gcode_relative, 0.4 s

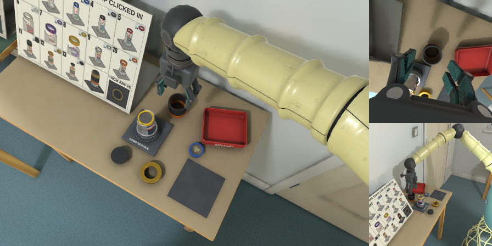R 788 5 843, -1 0 -100, -21 -98 0, 72. Camera 429 -64 1460, 41 4 -91, 26 -96 8

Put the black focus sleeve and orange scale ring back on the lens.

G91 G1 X6.2 Y-4.4 Z-18.0
